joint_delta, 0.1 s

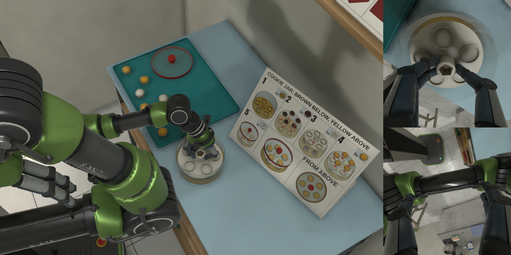R joints -5 79 126 -4 115 2, 276 -197 1496, 0 0 -100, 100 0 0, 126, tips 0 -75 146, 12 74 147, -12 74 147. L joints -2 15 87 21 -67 147, 617 166 881, 0 0 -100, 84 -54 -1, 25, tips 0 21 145, 12 -21 146, -12 -21 146. Torso joints 685. Base. Camera 501 -460 2037, 8 54 -84, 99 -17 -2

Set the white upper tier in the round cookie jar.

L500500502500498501486t500497499i500503499m500503499 B500500500
